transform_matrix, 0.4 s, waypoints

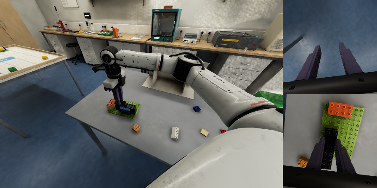R 543 -124 105, 0 0 -100, 68 -73 0, 25. L 432 473 122, 0 0 -100, -38 93 0, 45. Base. Head -30 41. Camera 143 -42 496, 65 -37 -66, -50 -87 0
right matrix: 0.731 0.683 0.002 0.543 0.683 -0.731 0.002 -0.124 0.003 0.000 -1.000 0.105; gripper: 0.025
left matrix: -0.926 -0.377 0.000 0.432 -0.377 0.926 -0.001 0.473 0.000 -0.001 -1.000 0.122; gripper: 0.045
base: 0.000 0.000 0.000
head: -0.518 0.720

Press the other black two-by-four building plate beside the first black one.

right matrix: 0.725 0.689 0.002 0.543 0.689 -0.725 0.002 -0.124 0.003 0.000 -1.000 0.094; gripper: 0.000
left matrix: -0.926 -0.378 0.000 0.432 -0.378 0.926 0.000 0.473 0.000 0.000 -1.000 0.122
head: -0.516 0.720
